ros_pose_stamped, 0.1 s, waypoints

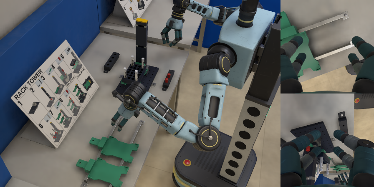R 422 -87 155, 3 37 -93, -100 8 0, 22, tips 19 -19 131, 19 19 131, -19 20 131, -19 -20 131. L 340 461 121, 32 -12 -94, -14 -99 8, 87, tips 19 52 131, 19 -51 131, -19 -52 131, -19 52 131. Base. Camera -171 1162 1117, 38 -61 -70, -85 -53 0
right_pose: {position: {x: 0.4219, y: -0.0872, z: 0.1547}, orientation: {x: -0.666, y: 0.721, z: 0.129, w: 0.141}}
right_gripper: {position: 0.0220}
right_thumb: {thumb_x: 0.0186, thumb_y: -0.0192, thumb_z: 0.1307}
right_index: {index_x: 0.0186, index_y: 0.0190, index_z: 0.1308}
right_middle: {middle_x: -0.0186, middle_y: 0.0198, middle_z: 0.1306}
right_ring: {ring_x: -0.0186, ring_y: -0.0199, ring_z: 0.1309}
left_pose: {position: {x: 0.3403, y: 0.4612, z: 0.1211}, orientation: {x: 0.983, y: -0.062, z: 0.165, w: 0.052}}
left_gripper: {position: 0.0871}
left_thumb: {thumb_x: 0.0189, thumb_y: 0.0518, thumb_z: 0.1313}
left_index: {index_x: 0.0186, index_y: -0.0515, index_z: 0.1313}
left_middle: {middle_x: -0.0186, middle_y: -0.0515, middle_z: 0.1313}
left_ring: {ring_x: -0.0186, ring_y: 0.0518, ring_z: 0.1310}
base: {forward: 0.0000, left: 0.0000, turn_left: 0.000}

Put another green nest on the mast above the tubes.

right_pose: {position: {x: 0.4218, y: -0.0873, z: 0.1548}, orientation: {x: -0.666, y: 0.721, z: 0.129, w: 0.141}}
right_gripper: {position: 0.0222}
right_thumb: {thumb_x: 0.0186, thumb_y: -0.0189, thumb_z: 0.1306}
right_index: {index_x: 0.0186, index_y: 0.0189, index_z: 0.1304}
right_middle: {middle_x: -0.0186, middle_y: 0.0195, middle_z: 0.1308}
right_ring: {ring_x: -0.0186, ring_y: -0.0197, ring_z: 0.1308}
left_pose: {position: {x: 0.3246, y: 0.4985, z: 0.1069}, orientation: {x: 0.988, y: 0.010, z: 0.155, w: 0.020}}
left_gripper: {position: 0.0869}
left_thumb: {thumb_x: 0.0188, thumb_y: 0.0519, thumb_z: 0.1313}
left_index: {index_x: 0.0186, index_y: -0.0518, index_z: 0.1312}
left_middle: {middle_x: -0.0186, middle_y: -0.0518, middle_z: 0.1313}
left_ring: {ring_x: -0.0186, ring_y: 0.0516, ring_z: 0.1314}
base: {forward: 0.0000, left: -0.0001, turn_left: 0.000}
